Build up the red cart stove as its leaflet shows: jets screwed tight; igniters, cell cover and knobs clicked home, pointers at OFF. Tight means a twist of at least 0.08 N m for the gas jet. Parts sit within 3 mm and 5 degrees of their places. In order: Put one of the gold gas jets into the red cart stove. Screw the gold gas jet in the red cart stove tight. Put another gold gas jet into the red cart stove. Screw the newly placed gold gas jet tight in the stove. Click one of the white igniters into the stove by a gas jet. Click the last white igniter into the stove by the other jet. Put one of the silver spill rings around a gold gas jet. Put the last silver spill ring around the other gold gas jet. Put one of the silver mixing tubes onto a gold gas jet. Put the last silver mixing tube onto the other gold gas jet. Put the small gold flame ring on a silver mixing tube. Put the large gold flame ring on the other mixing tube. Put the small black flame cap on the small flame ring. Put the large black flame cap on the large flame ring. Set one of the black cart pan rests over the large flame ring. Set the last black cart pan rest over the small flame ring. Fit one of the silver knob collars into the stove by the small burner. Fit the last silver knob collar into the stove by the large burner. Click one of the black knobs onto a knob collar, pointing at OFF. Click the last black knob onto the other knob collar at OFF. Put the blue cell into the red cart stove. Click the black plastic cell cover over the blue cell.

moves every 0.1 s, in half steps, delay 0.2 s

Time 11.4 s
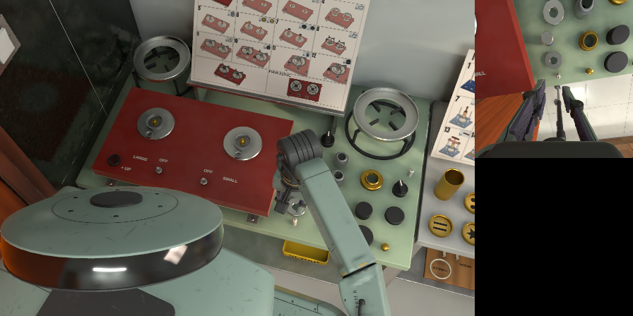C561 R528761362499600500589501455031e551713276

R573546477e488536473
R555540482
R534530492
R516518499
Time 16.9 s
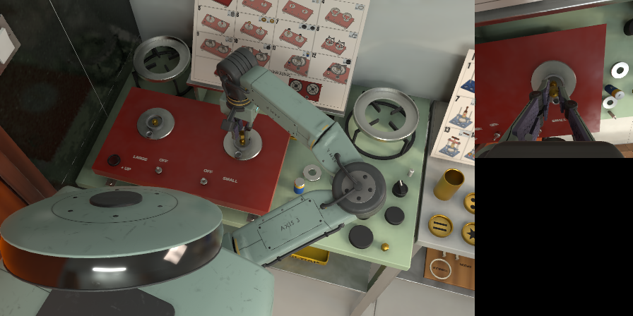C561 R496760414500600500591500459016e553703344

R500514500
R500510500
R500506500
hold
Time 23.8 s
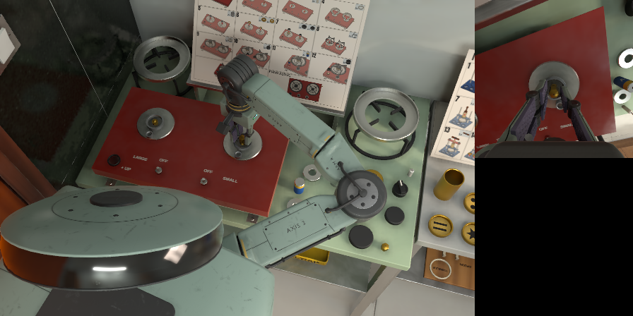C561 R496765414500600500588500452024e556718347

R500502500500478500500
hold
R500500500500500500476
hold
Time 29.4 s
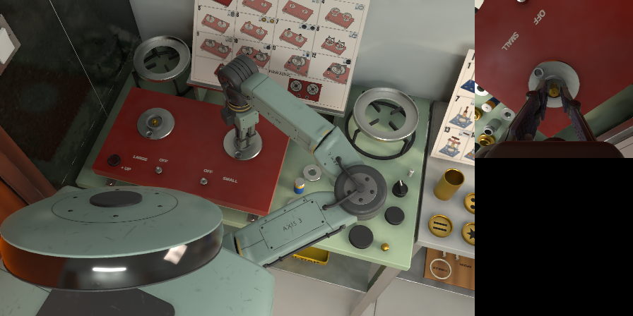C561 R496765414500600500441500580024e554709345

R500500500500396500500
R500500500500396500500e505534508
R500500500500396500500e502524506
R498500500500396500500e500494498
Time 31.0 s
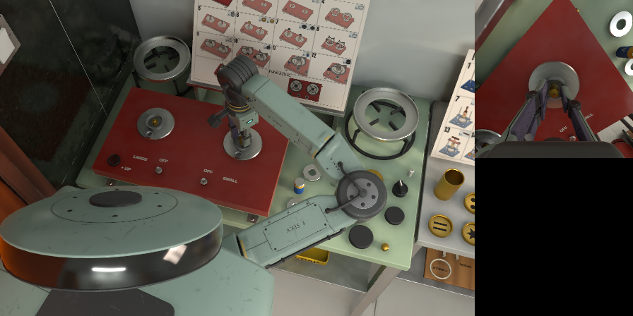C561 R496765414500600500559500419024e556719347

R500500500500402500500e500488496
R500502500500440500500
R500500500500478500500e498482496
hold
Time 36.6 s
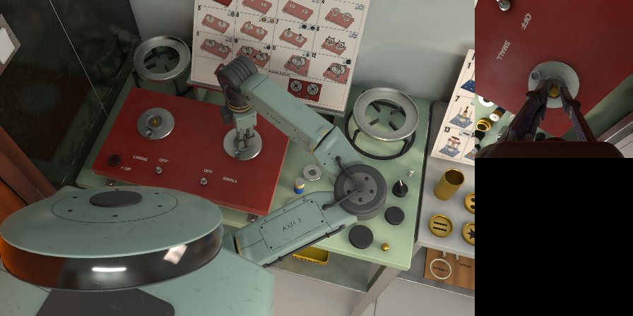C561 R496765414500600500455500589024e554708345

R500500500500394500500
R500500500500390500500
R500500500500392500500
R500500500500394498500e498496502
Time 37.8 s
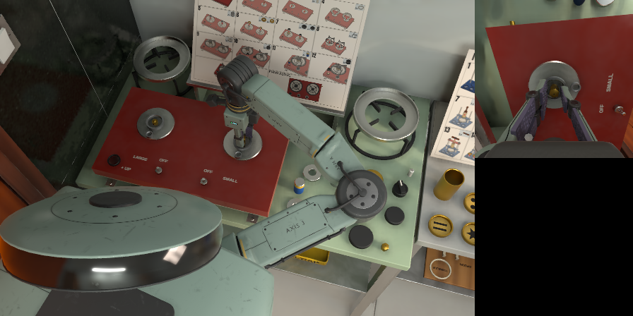C561 R496765414500600500474500403024e556718347

R500500500500438500500
R500500500500478500500
hold
R500500500500500500476
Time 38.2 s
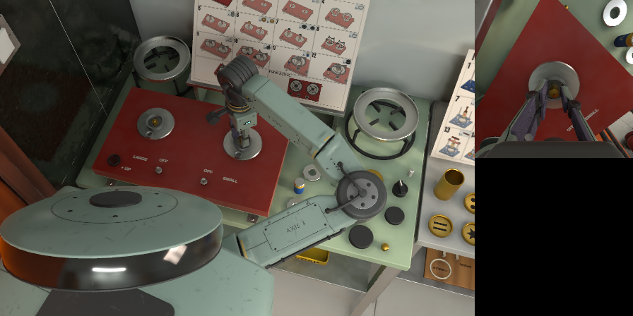C561 R496765414500600500540500408024e556719347

hold
hold
hold
hold
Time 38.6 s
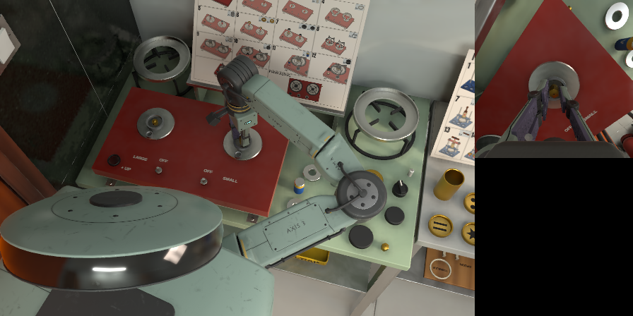C561 R496765414500600500542500409016e556719347

hold
R500500500500508500500
R500500500500544500500
R500500500500582500500
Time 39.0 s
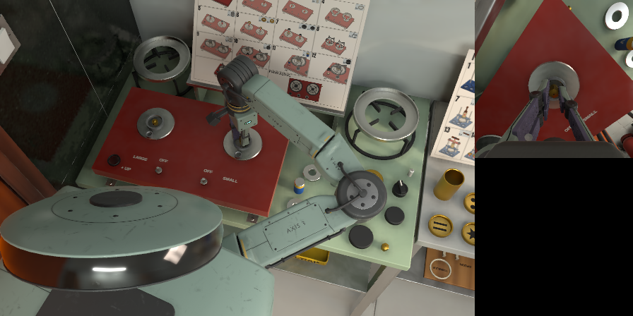C561 R496765414500600500542500409016e556719347

R500500500500600500500
R500500500500604500500
R500500502500604500500
R500500502500602500500
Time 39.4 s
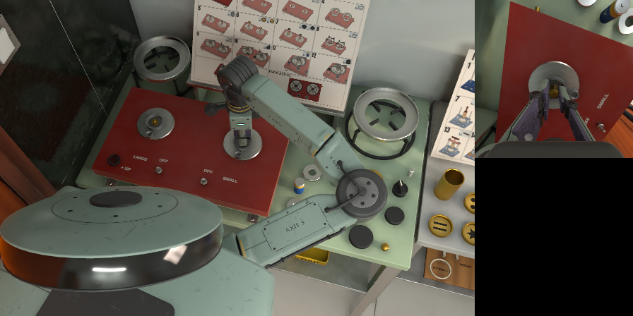C561 R496765414500600500493500400016e555715346

R500500502500606500500
R500500502500606500500
R500500502500602500500
R500500502500602498500e492472497
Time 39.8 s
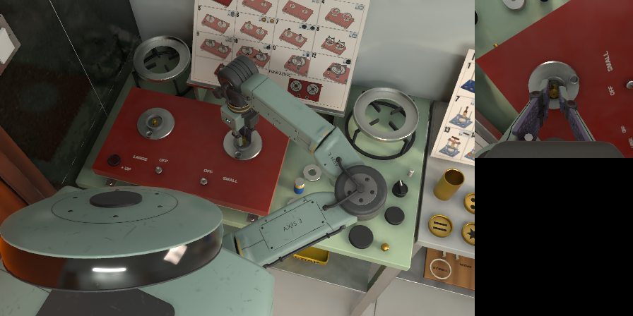C561 R496765414500600500424500435016e554708344

R500500502500602498500e500498500
R500500502502604500500
R502500502502604500500e498498500
R502500504500604498500e500502502
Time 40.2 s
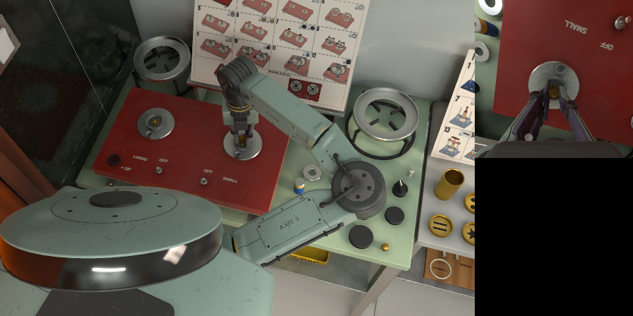C561 R496765413500600499400500506016e553703344

R502500504500602498500e498496502
R502500502500604498500e502506502
R502498502500604498500
R502498502500604500500e500498500
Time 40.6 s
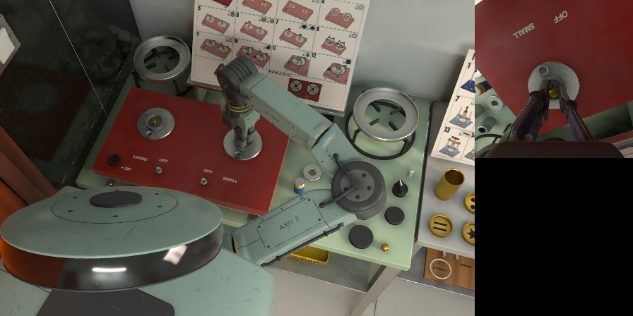C561 R496765414500600500441500581016e553703344

R504498502500604498500e502504500
R502498500500598498500
R502498500500562498500
R502500500500522500500
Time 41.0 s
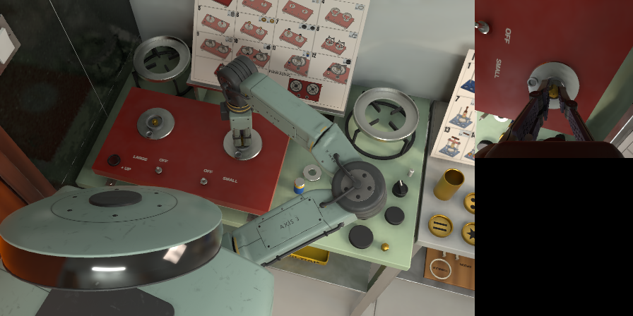C561 R496765414500600500504500600016e553703344

hold
hold
R502500498500500500510
hold
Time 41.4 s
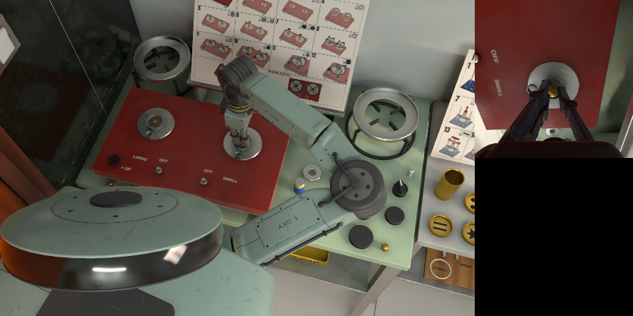C561 R496765414500600500531500595016e552701343

R500500500
hold
hold
hold
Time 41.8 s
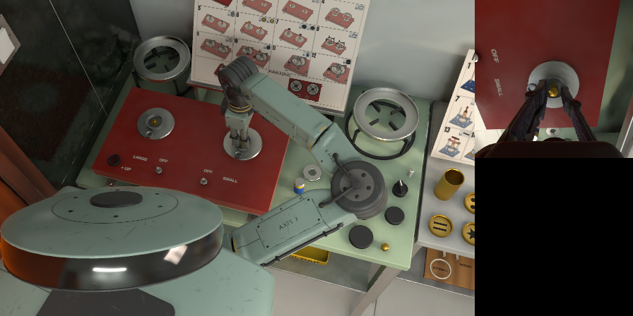C561 R496765414500600500531500595026e552701343

R500486500
R504472498500498500504
R519458485500484500500
R536452470500466500500e515506457
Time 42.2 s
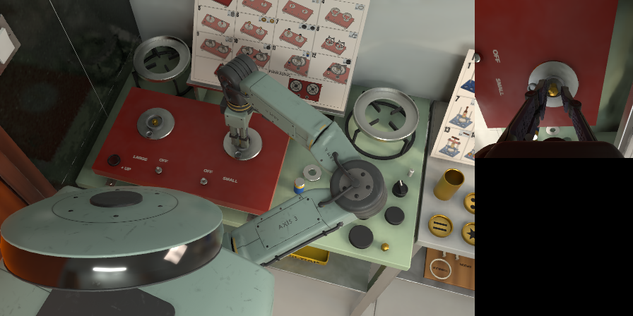C561 R497762414500600500531500595027e552700342

R553466455500452500500
R565486448500442500500
R569500446498438498500
R569508444498436498500
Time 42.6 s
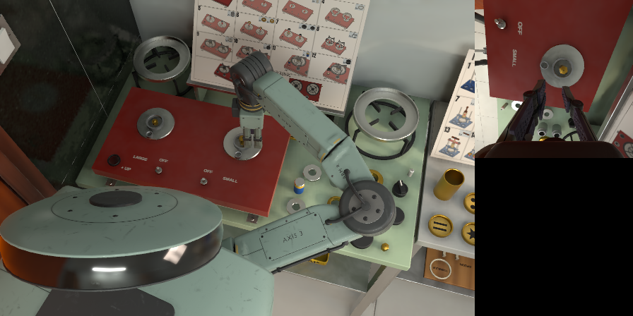C561 R506755406500600500504500600030e555701334

R569512446500438500500
R569516444500438500500e507526415
R569516446498438498500e501516416
R567516446498436498500e495512420
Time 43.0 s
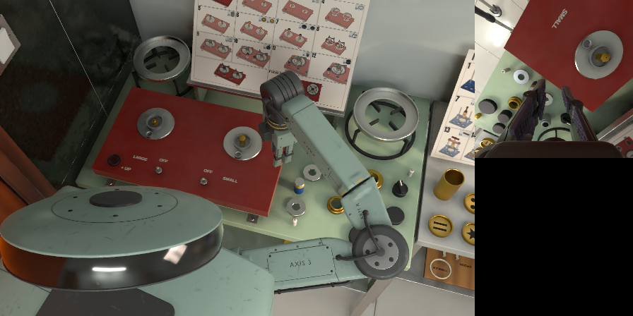C561 R523758393500600501452499588030e560712312

R569516444498436500500e489508419
R571516443500436500500e487516421
R569516446500438500500e481504427
R569516446500438498500e480506433
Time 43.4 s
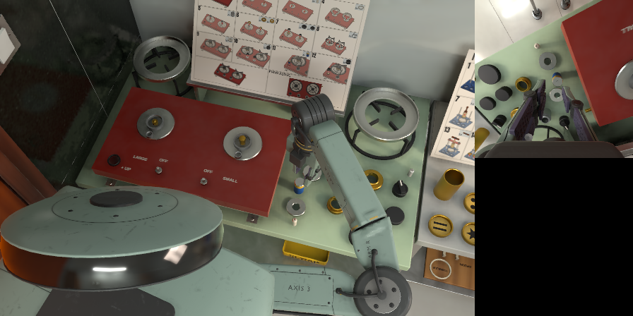C561 R536761382500600500421500561030e559714298

R569516444500436498500e480518439
R569518444498436500500e478508441
R569518446498438500500e479508447
R569516446500436498500e479518449
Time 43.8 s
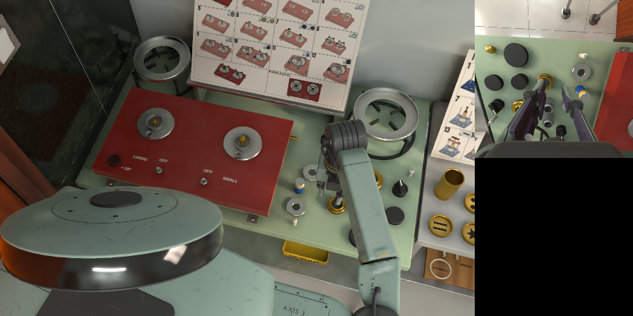C561 R551764371500600500402500518030e555717283

R569518444500436498500e481532455
R569518444500438498500e480512463
R569518446500438500500e478494465
R567520446500438500500e480504467
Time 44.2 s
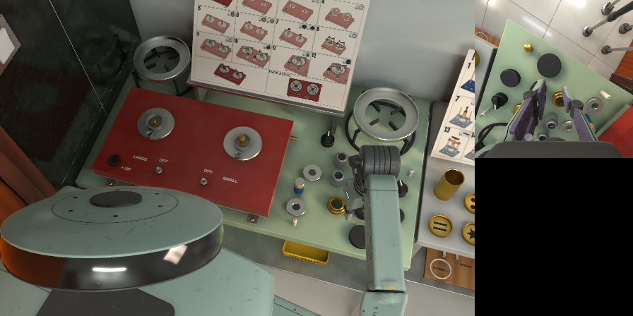C561 R566768359500600500404500471030e551721272

R559522452500444498500
R548522461500456498500
R530520474498470498500
R515516489498484498500
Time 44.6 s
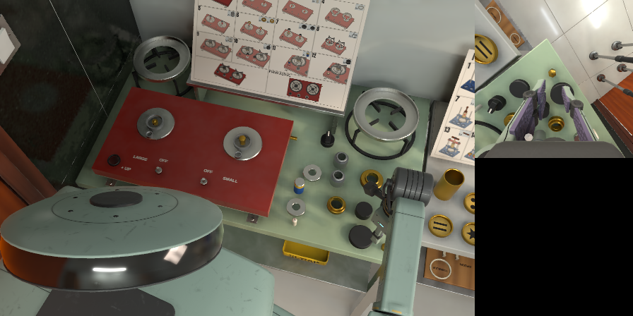C561 R581773347500600501427500431030e546724264

R506510498
hold
hold
hold
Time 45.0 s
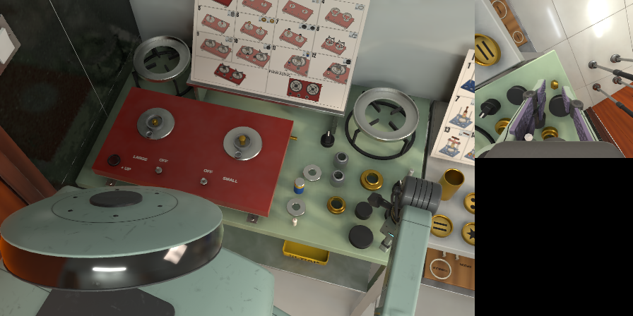C561 R583776345500600500432500426030e546725264

hold
R498512500
R498524500500498500500
R498532500
R498532500
R498526498
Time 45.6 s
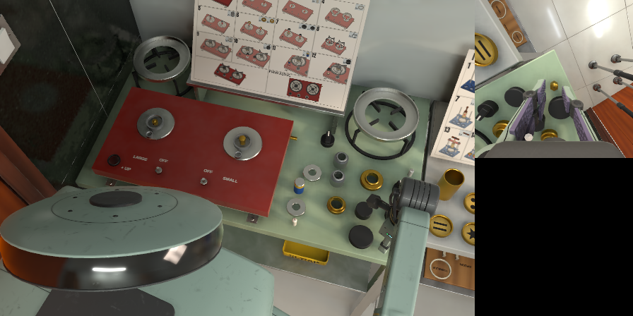C561 R583778345500600500433500426030e546727263

R500516498
R500508500
hold
R500500500500500500470
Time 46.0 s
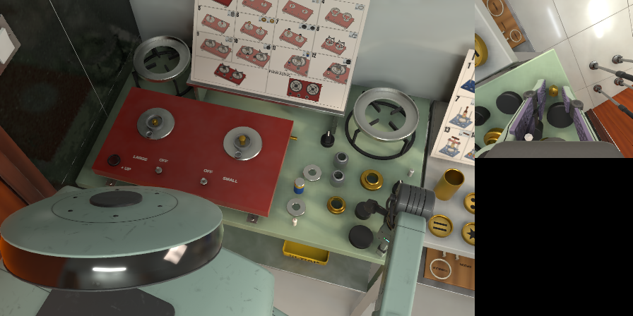C561 R583784345500600500433500426030e546729263

hold
hold
hold
hold
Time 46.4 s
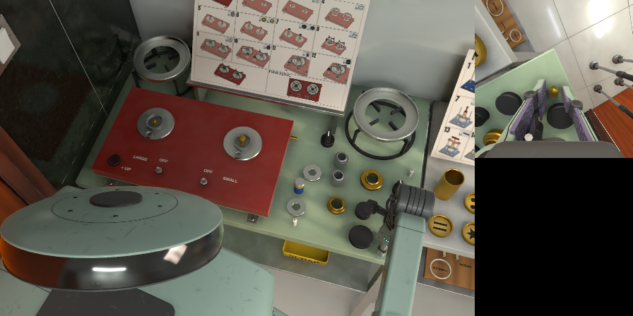C561 R583784345500600500433500426026e546729263

hold
hold
hold
R498488502
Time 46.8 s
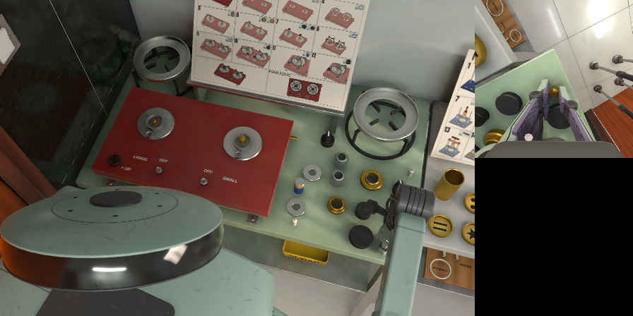C561 R583784345500600500433500426016e546729263

R494474504500496500500
R475460516500488500500
R454452527500480500500
R436458538500472500500
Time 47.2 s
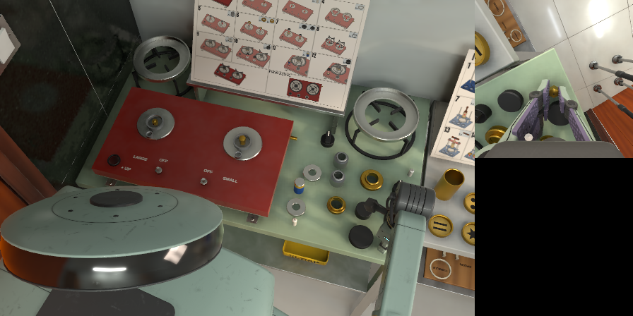C561 R582781346500600500434500425016e546728263

R425468547500466502500
R419476549500462502500
R417482549500462502500
R421488547500464502500
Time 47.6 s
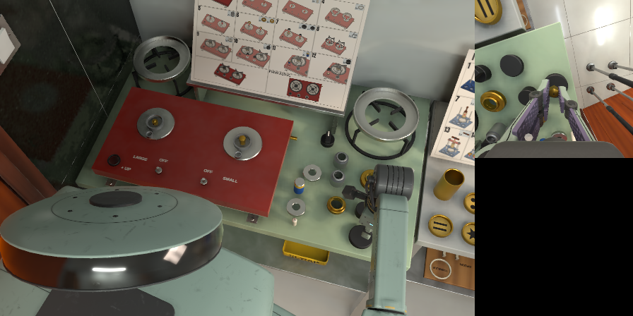C561 R567772355501600500453500412016e549723268

R419490547500464502500
R421490549500464502500
R421490549500464502500
R419492549500464500500
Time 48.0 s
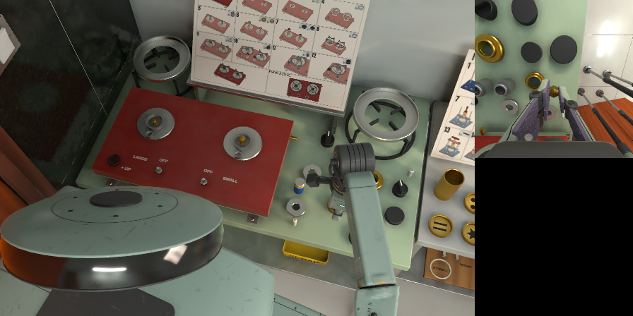C561 R551769364501600500476500403016e552721274

R417490549500464500500
R421490547500464502500
R419490549500462502500
R421492549502464502500
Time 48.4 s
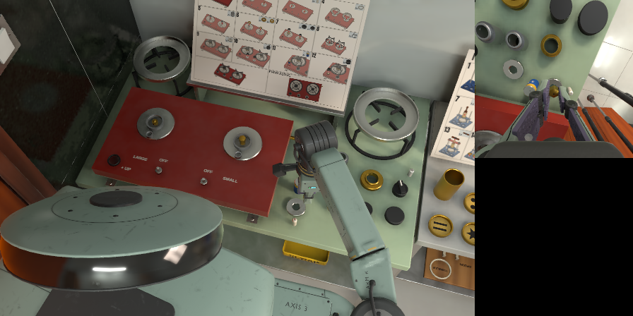C561 R534767374501600499503499400016e557718288

R419490549502464502500
R419490549500464500500
R421492549500464500500
R421492547500464502500
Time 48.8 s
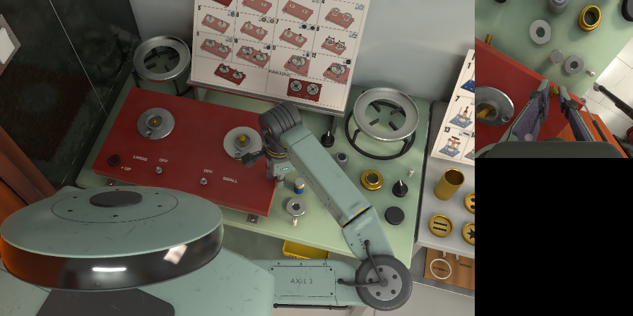C561 R516765384500600500531500405016e561716307

R419490547502464502500
R417490549502462502500
R419490549500462500500
R421490549500464500500
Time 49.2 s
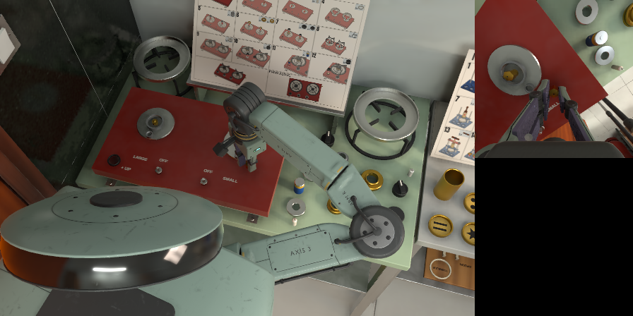C561 R498763395500600500555500417016e559712330

R419490549500464502500
R421492547502464502500
R421492547502464500500
R419490549502464500500
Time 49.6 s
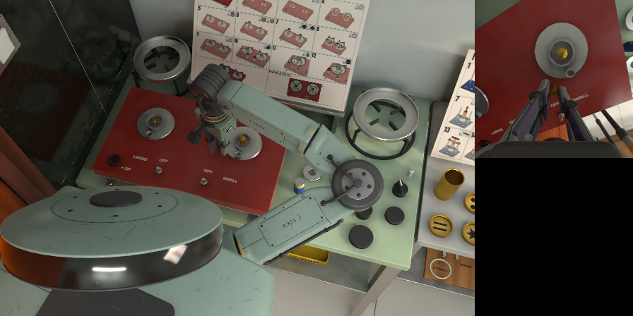C561 R480761405500600499576499435016e552710352

R419490549500464502500
R419490549500464502500
R421492547502464500500
R421494549502464500500
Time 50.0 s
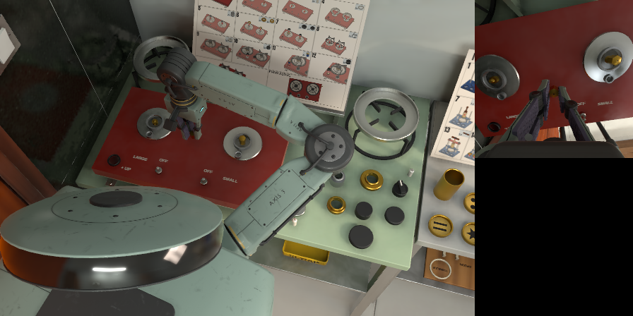C561 R462759416500600499591499459016e539709371

R423496547502464502500
R432500540502468502500
R446504533502476500500
R465508522502484500500
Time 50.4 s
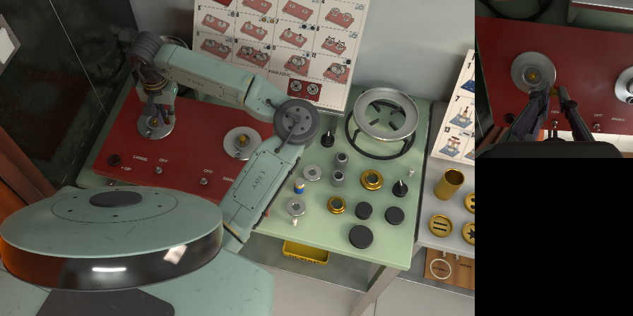C561 R443758427500600499599500488016e521709388

R483512511
R494508504500498502500
hold
hold
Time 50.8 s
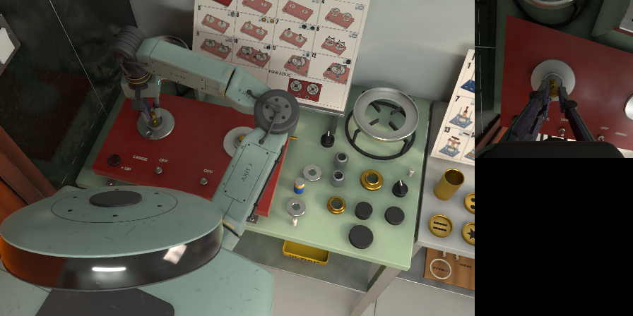C561 R436759431501600500600499498016e516710391

hold
hold
R500512500
R500522500
R500522500
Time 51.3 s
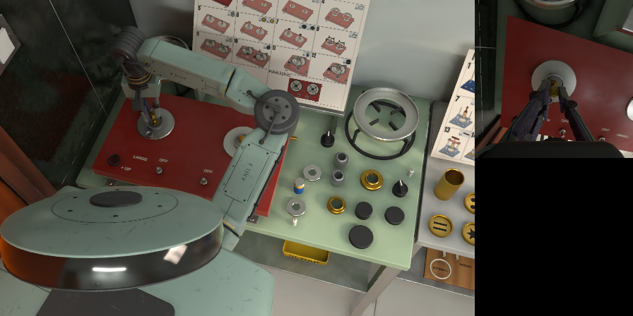C561 R436759431500600500600500498016e516711391

R500516500
R500514500
R500510500
hold
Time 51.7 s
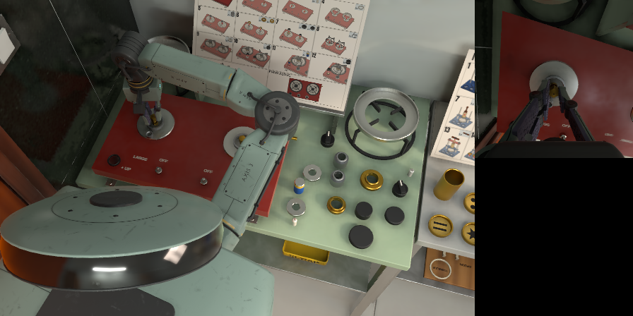C561 R436764431500600500600500498016e517713391

R502504500
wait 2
R500504500500544500500
R500504500500590500500
R500504500500608500500
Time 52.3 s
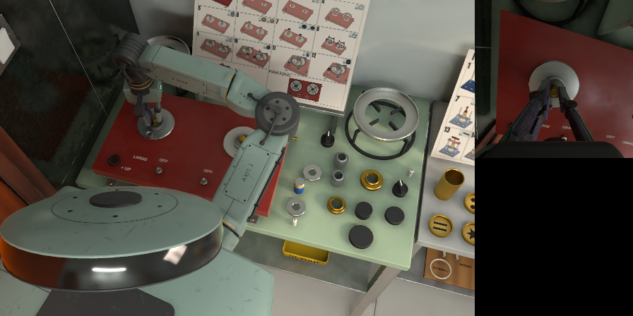C561 R436765431500600500600500495016e517713391

R502504500500608500500
R502504500500608500500
R500504500500608498500
R500504500500610498500
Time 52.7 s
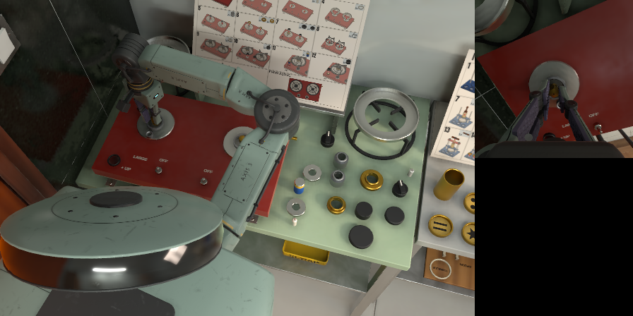C561 R436765431500600500574500432016e517709390

R500504500500608500500
R500504500500610500500e500490496
R500504500500608500500e500504502
R500504500500608500500
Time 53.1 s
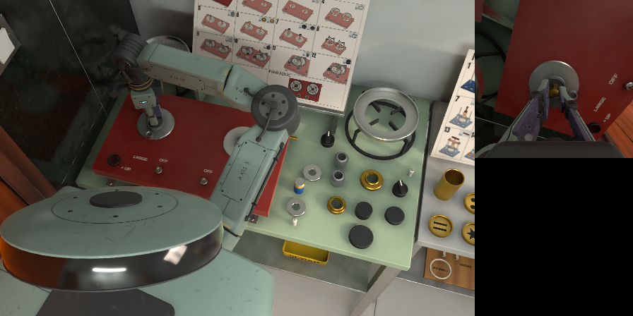C561 R436765431500600500503500400016e516703389

R500504500500608500500e500506502
R500504500500608500500
R500504500500608500500e498492498
R500504500500608500500e502506502
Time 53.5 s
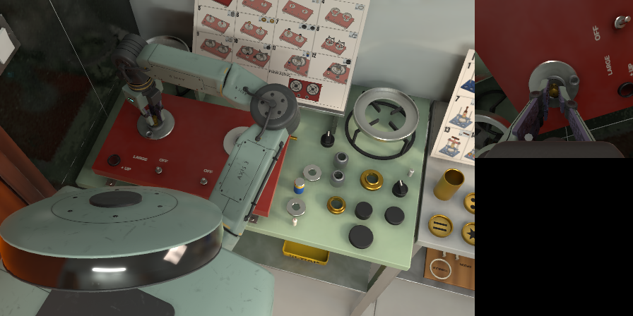C561 R436765431500600500430500429016e516703389

R500504500500608500500e502508502
R500504500500610500500e498498500
R500504500500608500500e500506502
R500504500500610500500
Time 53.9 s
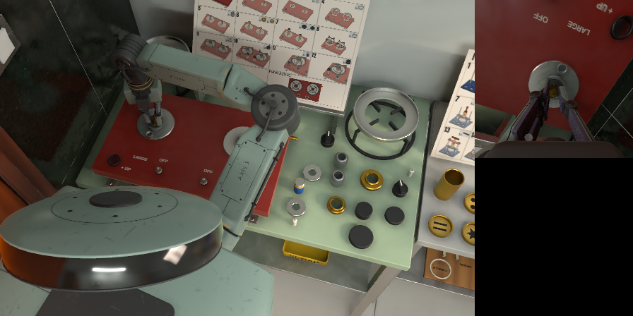C561 R436765431500600500400500501016e516703389

R502504500500610500500e498494498
R502504500500610500500e502508502
R502504500500608500500
R500504500500606500500
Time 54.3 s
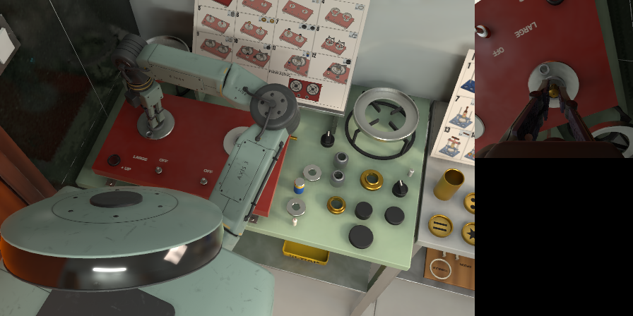C561 R436765431500600500440500580016e516703389

R502502500500602500500e494478494
R502502500500564500500
R502502500500526500500
hold
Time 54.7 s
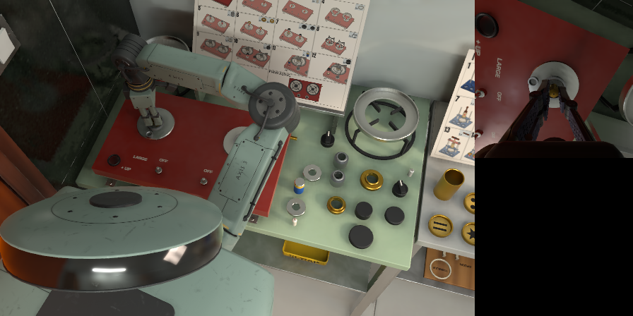C561 R436765431500600500503500600016e515700388

hold
R502502500498500500510
R502502500498500500508
R500502500
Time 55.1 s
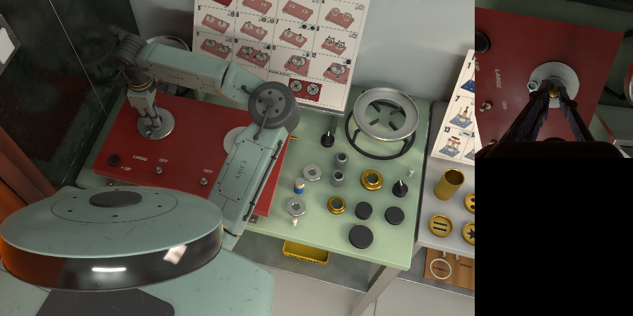C561 R436765431500600500514500599016e515699387

hold
R498500500502496500500
R500500500500482500500
R500498500500464500500
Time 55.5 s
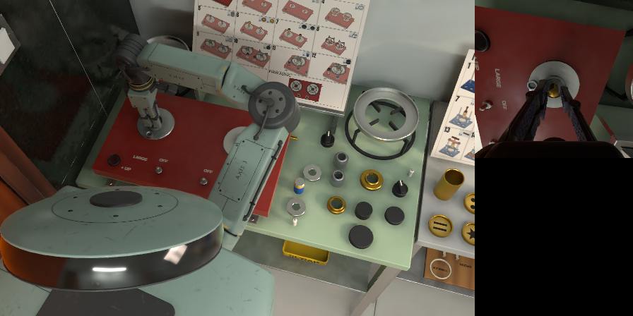C561 R436765431500600500514500599024e515699387

R500498500500436500500
R500498500500410500500
R500500500500398500500
R500502500500396500500
